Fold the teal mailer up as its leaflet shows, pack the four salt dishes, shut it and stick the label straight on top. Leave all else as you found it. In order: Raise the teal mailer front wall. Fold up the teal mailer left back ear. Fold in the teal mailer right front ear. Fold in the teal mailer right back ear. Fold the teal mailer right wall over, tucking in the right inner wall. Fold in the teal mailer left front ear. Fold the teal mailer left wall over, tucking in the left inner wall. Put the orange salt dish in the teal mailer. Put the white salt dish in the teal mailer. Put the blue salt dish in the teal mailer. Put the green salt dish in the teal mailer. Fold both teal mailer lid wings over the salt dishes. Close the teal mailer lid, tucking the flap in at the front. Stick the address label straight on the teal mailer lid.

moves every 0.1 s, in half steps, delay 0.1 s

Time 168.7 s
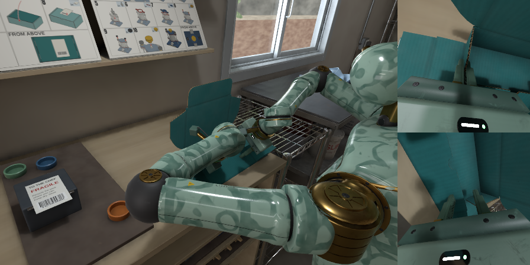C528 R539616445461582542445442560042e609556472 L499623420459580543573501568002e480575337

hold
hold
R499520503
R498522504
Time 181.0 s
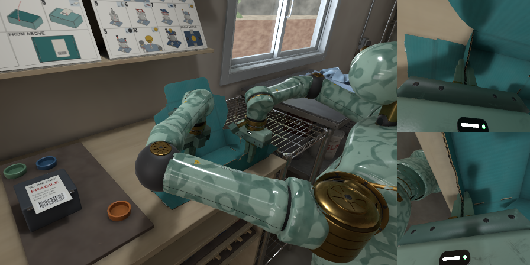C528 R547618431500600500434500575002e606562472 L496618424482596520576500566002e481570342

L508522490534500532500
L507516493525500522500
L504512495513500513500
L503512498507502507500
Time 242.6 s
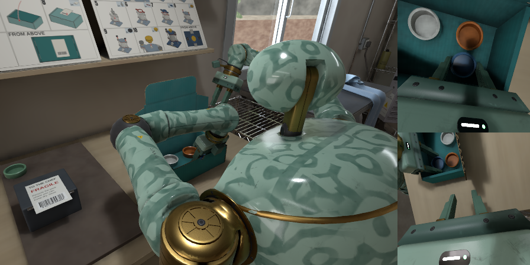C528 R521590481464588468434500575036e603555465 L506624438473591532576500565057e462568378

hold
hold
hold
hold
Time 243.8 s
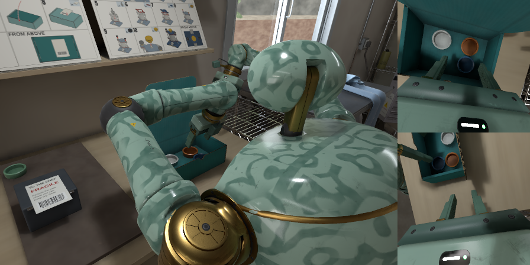C528 R521590481464587468434500575036e603555466 L498601433471590533575500567075e454552369

L389502433502494503500e413514419
L386504432502494503500e417524411
L389504433502494503500e427522404
L389504433501494504504e436526399
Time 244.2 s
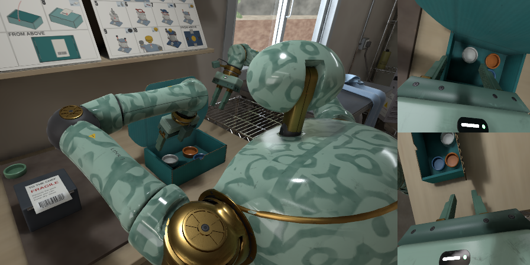C528 R520590481464587468434500575036e603555466 L474600420468588534572499569075e435556349

L386506435501494504500
L385504441502494503500
L379500457502494503500
L374496475499494503500
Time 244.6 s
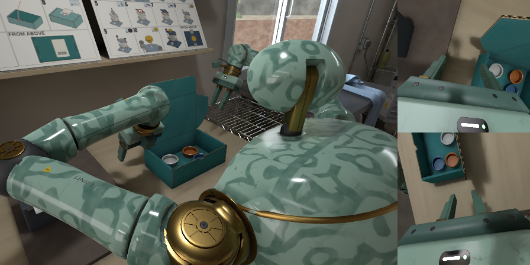C528 R520590481464587468434500575036e603555466 L448601407465587535569499572079e425564327

L373492492499494503500
L373490502501494502500
L373500502501494502500
L370512501499494503500
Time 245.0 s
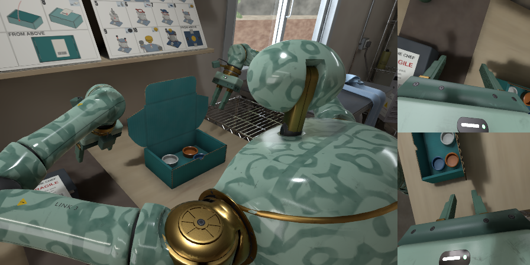C528 R521590481464588468434500575036e603555466 L420600406463587533567499575079e423570319

L372522500
L378530499501496502500
L377534497
L377534497501498502500
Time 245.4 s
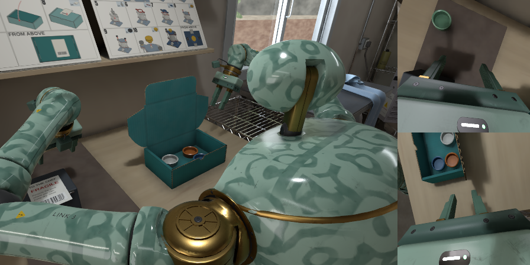C528 R520590481464588468434500575036e603555466 L392606407462587532564500577079e423575320

L378536499501498502500
L387534497501496502500
L431518499
L478506500
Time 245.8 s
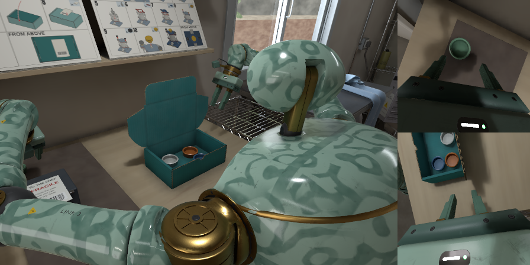C528 R520591481464588468434500575036e603555466 L367613406463587531563499578079e425578328

hold
hold
hold
hold
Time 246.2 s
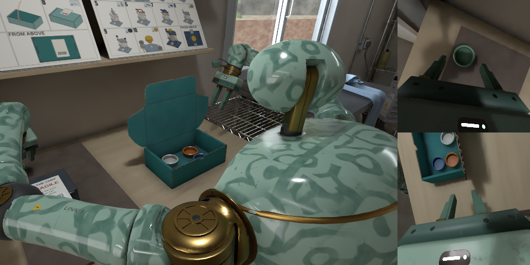C528 R520590481464588468434500575036e603555466 L366614406462587531563500578079e425578328

hold
L503498501
hold
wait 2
L482514512
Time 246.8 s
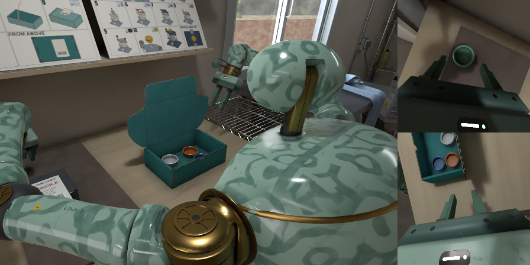C528 R520590481464588468434500575036e603555466 L366614407461587531563500578079e425578328

L467528523
L477534516
L492528503499500503493
L499516498
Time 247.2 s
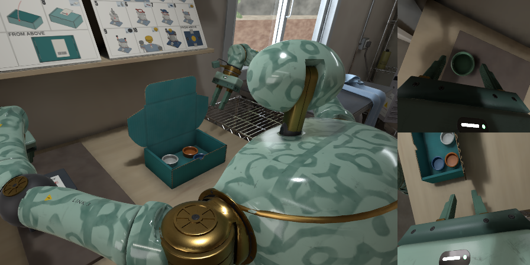C528 R520591481464588468434500575036e603555466 L361620410462587531563500578075e427580336

L502506499
hold
hold
hold
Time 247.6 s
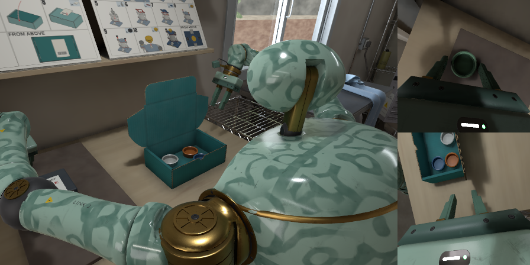C528 R520590481464588468434500575036e603555466 L361621410461587531563500578072e427581336

L499498498500500500479
hold
hold
hold
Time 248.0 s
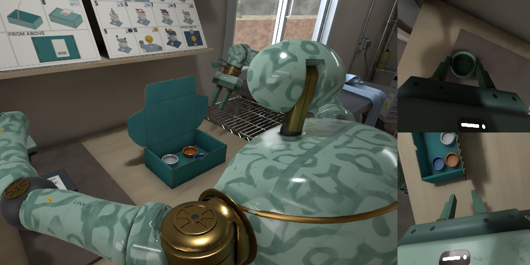C528 R520590481464588468434500575036e603555466 L361621410461587531563500578058e427581336

hold
L502498499500500500490
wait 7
L533462487
L569430480
L595432483500502500500
L613452495501504497500
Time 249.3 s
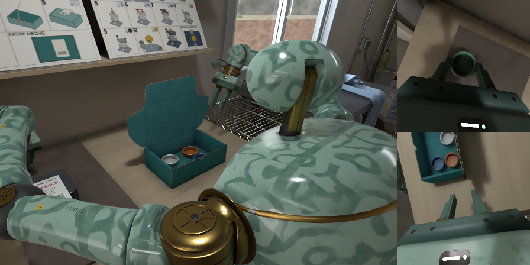C528 R520590481464587468434500575036e603555465 L371612407460586532563500578058e424579324

L621464500
L623466499499502498500e496474476
L623464499499504498500
L623466499
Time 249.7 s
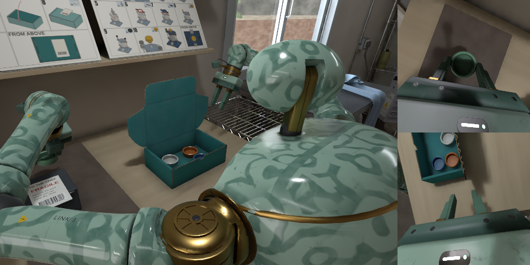C528 R520591481464587468434500575036e603555466 L397604407461586533564500576058e423574318

L624476498499504498500
L626486496499504498500
L628498495499504498500
L628506495499506498500
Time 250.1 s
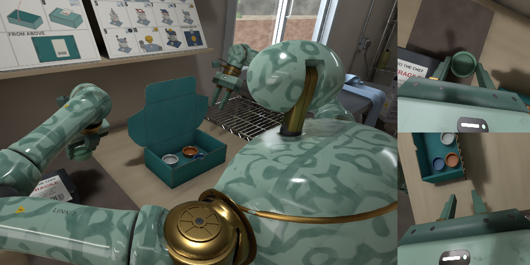C528 R520590481464588468434500575036e603555466 L425600406462586534566500575058e423568321

L626508501499506498500
L629506511499506498500
L626500525499508498500
L622494538499508498500
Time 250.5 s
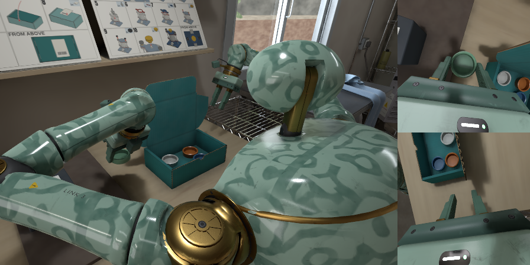C528 R520590481464588468434500575036e603555466 L452602407464586535570500572058e427561334

L621492543499508498500
L620496544501508497500e558468596
L613516544501508497500e558494591
L595542539498508497500e554520582
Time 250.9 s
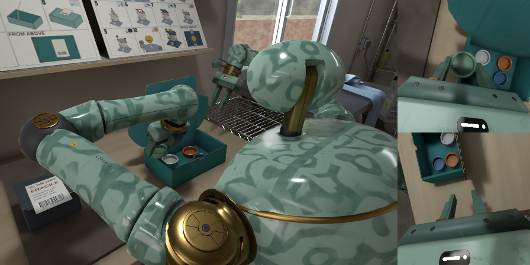C528 R521590481464588468434500575036e603555466 L478601416466587536574500568058e440554356

L561580529494504495500e529554557
L526604516494502492500
L505584507495502493500
L501548502
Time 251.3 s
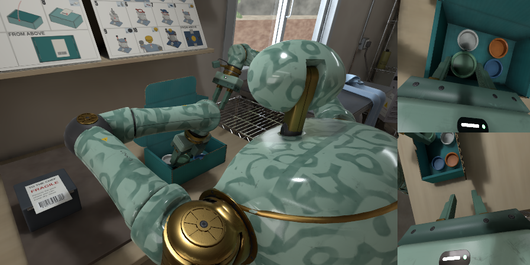C528 R520591481464588468434500575036e603555466 L489619422471590533575500566058e444567364

L498524504
L493514507
L492510506
L493510505500500500515
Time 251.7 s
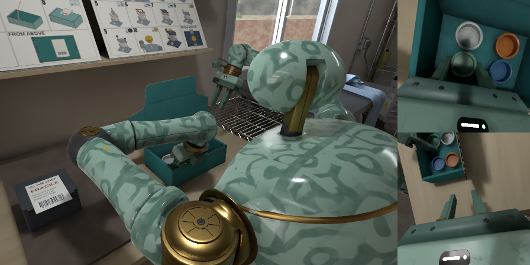C528 R521590481464588468434500575036e603555465 L489624423471590533576500566058e444570364

L493510505500500500514
L495508503
hold
hold
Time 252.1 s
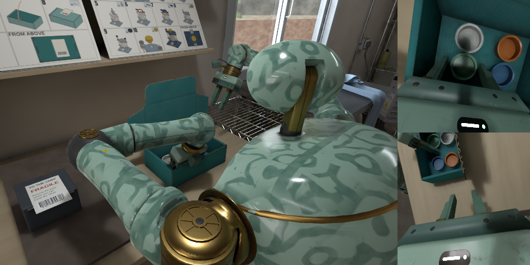C528 R520591481464588468434500575036e603555466 L488625424471590533575500566072e444571364

hold
hold
L501446497
L502392496e500424490
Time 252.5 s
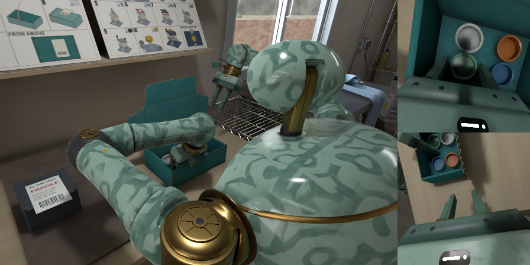C528 R520591481464588468434500575036e603555466 L488624423472590533576500566072e444567364

L500374493501502502500e504418485
L488382486504506502492e494428470
L455420463509518506500e459470436
L424462438516532509492e423530398
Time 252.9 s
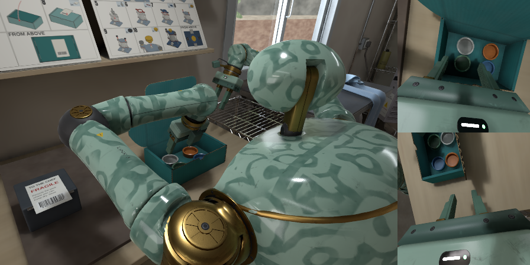C528 R521591481464587468434500575036e603556466 L486598421472589537578499562064e440554356

L410486426518538509500e414568370
L409498424520540511493e426590352
L412498434517548510500e446604339
L415496447514558507495
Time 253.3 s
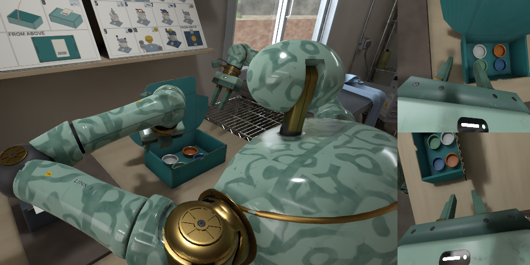C528 R521591481464587468434500575036e603556466 L467596406481580556593498535049e424573324

L425492464511570505500e499594370
L434488482508578504496e509578421
L442488493506580501500e509546467
L444486497504584499496e504524499
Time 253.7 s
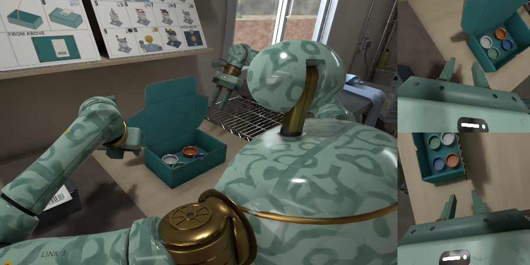C528 R521590481464588468434500575036e603556466 L451594400513576564598499481040e424589305

L447482493506586498500e500508532
L447484490506584498500
L464490493506556501500
hold
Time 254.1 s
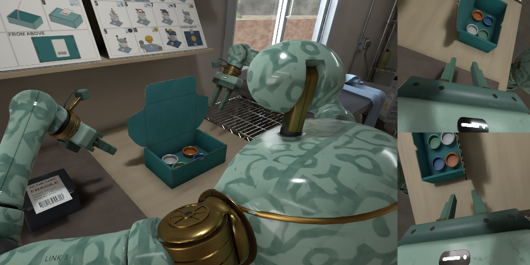C528 R520591481464588468434500575036e603555466 L439590398551572547569499427036e424589313

L501498497499502503500
hold
hold
B495497500
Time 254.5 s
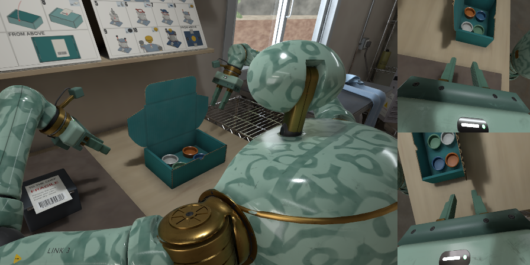C528 R520590481464588468434500575036e603555466 L438590398552573545566500424036e424588313

L502498499 B484490499
B473482498
B465476499
B462474499
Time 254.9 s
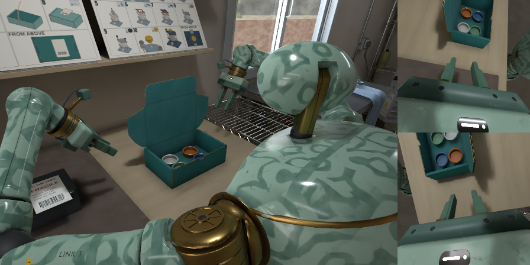C528 R531590478464588468434500575036e616555462 L448590396552573545565500424036e436588310

B464476498
B470480498
B480487498
hold
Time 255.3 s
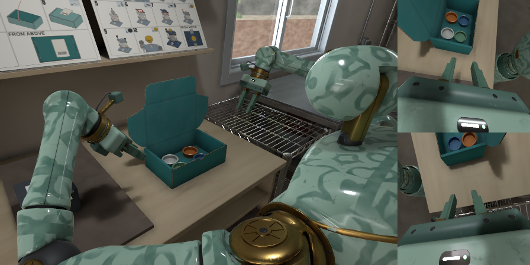C528 R549590474463587468434500575036e632555458 L466590392552573545565500424036e451588307

hold
hold
hold
hold
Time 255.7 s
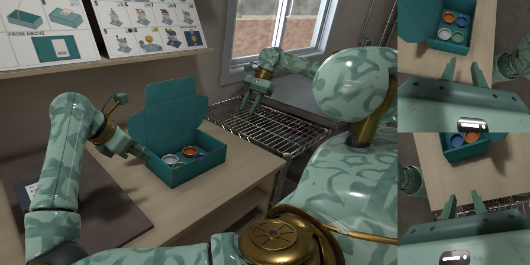C528 R550591474463588468434500576036e632555457 L467590392552573545565500424036e451588307

hold
hold
hold
hold
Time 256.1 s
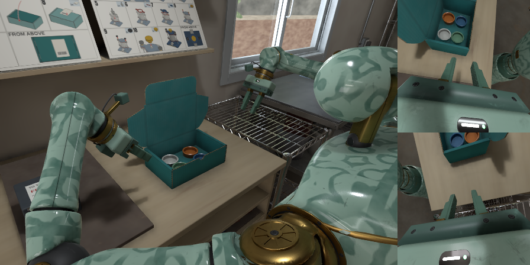C528 R550590474463588468435500576036e632555457 L467590392552573545565500424036e451588307

hold
Le497486492
Le496474483
Le496472483
hold
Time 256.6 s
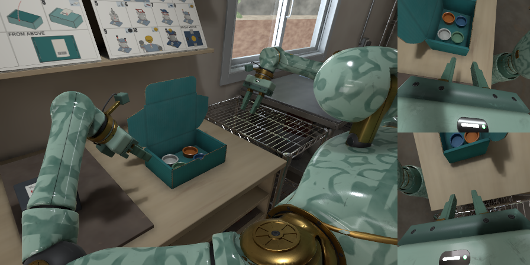C528 R550590474463588468435500576036e632555457 L467590392552573544565500424036e451584305

hold
hold
R460498508 L473498531
R419498516 L444500563
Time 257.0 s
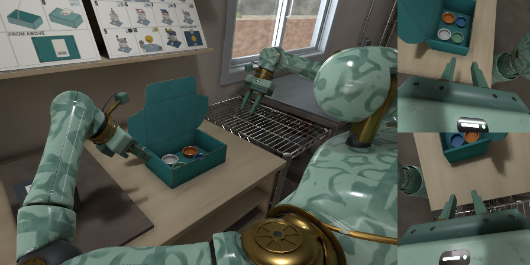C528 R549590474463587468435500576036e628555458 L466590393552573544565500424036e451583308

R401502522 L433504575500498500500
R404500519500498500500 L434500574
R408498517 L438496572
R411500515501500502495 L444498567499496503495
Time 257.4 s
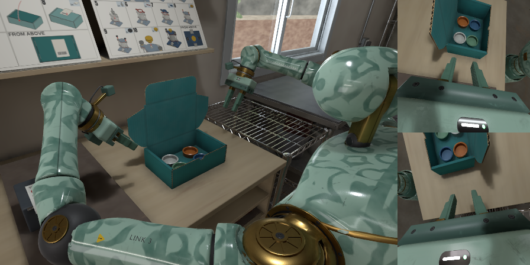C528 R528590479464587467434501575036e603554456 L452590409552573544565500424036e454578328

R428506498 L478508556
R450512476501500502495 L518514541501498502495
R462512465 L537514533
R465514466 L536514531
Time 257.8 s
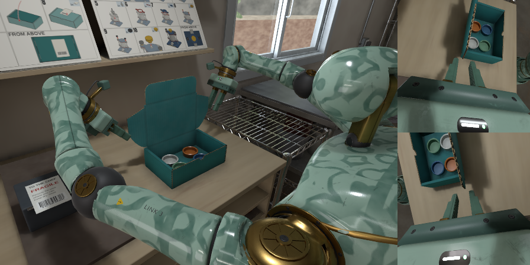C528 R514593477464587467433501575026e591556453 L450592421552573545566500425026e458576338

R478510479 L522508521
R493502493 L509502506
hold
R502498499500500500494 L501498497500500500494
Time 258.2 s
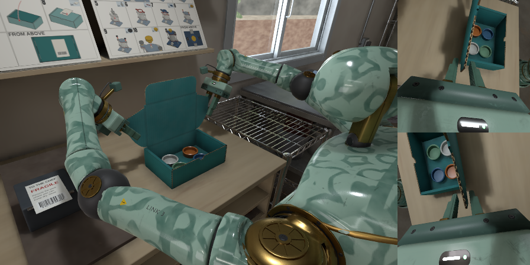C528 R510594474464587467434500575026e589556452 L454594424551573545566500425026e459578339

hold
hold
hold
R502498499500500500480 L502498499500500500480
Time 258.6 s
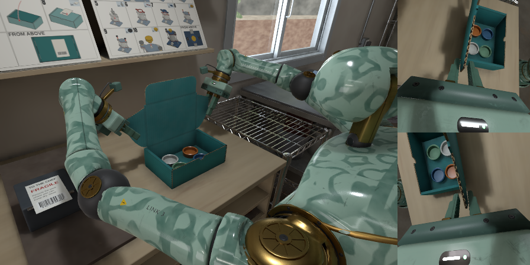C528 R510594474464587467434501575020e589556452 L454594424551573545566500425020e459578339

R502498499
hold
hold
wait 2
R502498496 L502500499
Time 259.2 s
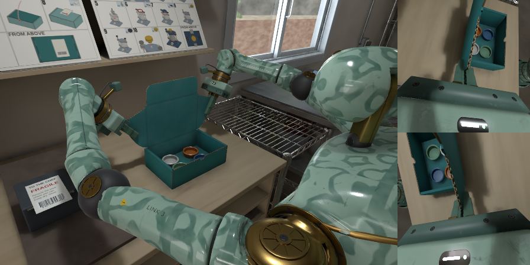C528 R510594474464587467434500575002e589556452 L454594424551573545566500425002e459578340

hold
R502496496
hold
R502498499500500500500
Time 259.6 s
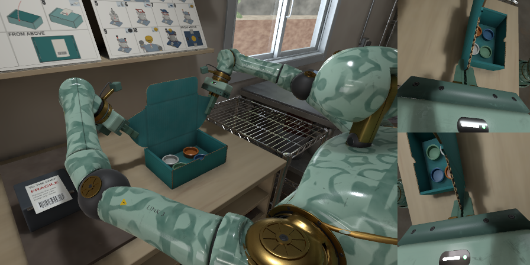C528 R510594473464587468434500575002e590556453 L454594424551573545566500425002e459578339

R503498498500504500500 L502500499500496500500
R508498490500524500500 L508500494498476501500e481514455
R514498481501548502500 L517500489498452501500
R517498472501562502500 L524500486501438502500
